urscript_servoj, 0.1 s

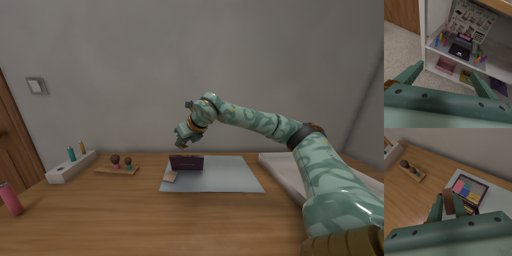R joints 139 76 -97 117 -131 91 20, 596 -381 980, 66 -6 -75, -8 -100 0, 25. L joints -43 49 30 124 123 -31 117, 393 357 683, 71 -52 -48, -56 -83 7, 110. Torso joints 132. Base. Head -46 19. Camera 234 -67 1203, 66 -68 -32, -72 -69 0
servoj([2.4228, 1.3185, -1.6992, 2.0387, -2.2928, 1.5910, 0.3492]) # right
rq_move(198) # right
servoj([-0.7493, 0.8490, 0.5181, 2.1675, 2.1499, -0.5331, 2.0448]) # left
rq_move(0) # left
set_torso([0.132])
set_base([0.000, 0.000, 0.0000])
set_head([-0.8037, 0.3286])

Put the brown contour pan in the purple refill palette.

servoj([2.4198, 1.3162, -1.7488, 1.8077, -2.0646, 1.3799, 0.0424]) # right
rq_move(207) # right
servoj([-0.7485, 0.8508, 0.5166, 2.1667, 2.1489, -0.5315, 2.0455]) # left
